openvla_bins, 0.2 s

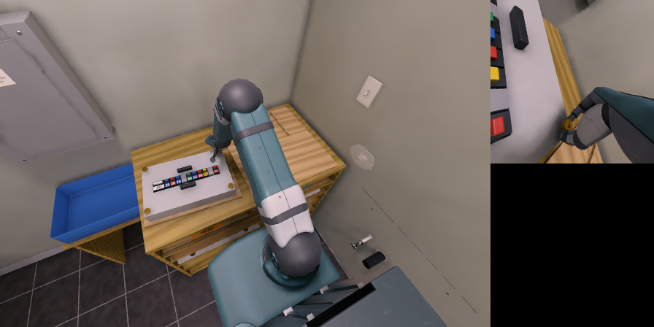R -141 -72 1011, 21 36 91, -74 -54 39, 10, tips 14 29 124, 15 63 126, 7 44 70. Base. Head -24 54. Camera 870, 0 -59 -81

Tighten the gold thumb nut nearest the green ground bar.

128 127 128 121 130 141 0 128 128 128 128 128 128 128 128 126 128 128 128 128 128
